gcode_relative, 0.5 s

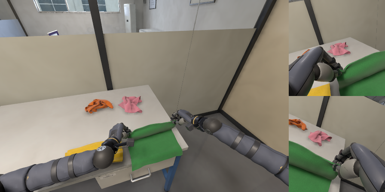R 612 -172 925, 27 40 -87, 88 26 40, 0, tips 17 46 121, 20 58 125, 5 55 124, -12 52 122, -27 54 109. L 536 84 925, 47 -38 -79, -88 -27 -40, 0, tips 15 -41 125, 22 -49 125, 4 -49 126, -12 -47 121, -28 -49 109. Base. Head 0 35. Camera 138 0 1442, 82 0 -57, 0 -100 0

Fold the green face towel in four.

T1 G91 G1 X-6.7 Y-1.7 Z-7.0 A0.6 B-1.3 C0.0 S0.0
T2 G91 G1 X-6.9 Y-2.4 Z-7.2 A0.5 B-1.2 C0.0 S0.2
